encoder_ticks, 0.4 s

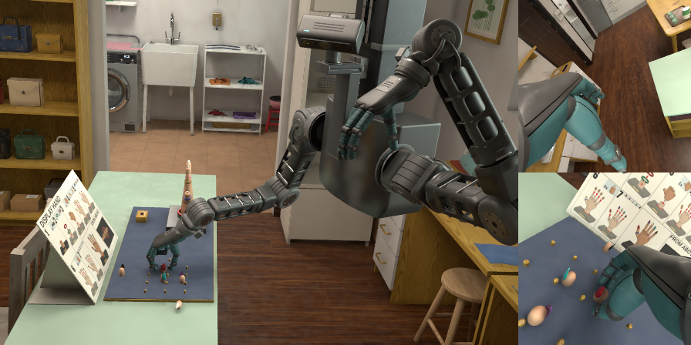R joints -6 28 -9 107 1 -63 42, 494 -341 34, 5 -2 -100, 93 -36 5, 34, tips 15 22 125, 23 71 125, 6 71 125, -10 41 66. L joints 127 80 -63 110 100 -115 32, 338 408 672, 0 0 -100, -100 0 0, 96, tips 15 12 123, 21 -106 124, 4 -106 125, -13 -107 122. Torso joints 419. Base. Camera 980 1189 980, -44 -83 -35, -89 45 7
1976,2366,1944,3266,2056,1328,2524,34,15,22,125,23,71,125,6,71,125,-10,41,66,3489,2959,1333,3295,3181,738,2408,96,15,12,123,21,-106,124,4,-106,125,-13,-107,122,419,0,0,2048

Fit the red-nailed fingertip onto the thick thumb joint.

1976,2366,1944,3266,2056,1328,2524,20,15,28,125,23,61,125,6,66,125,-10,41,65,3489,2959,1333,3295,3181,738,2408,96,15,12,123,21,-106,124,4,-106,125,-13,-107,122,419,0,0,2048
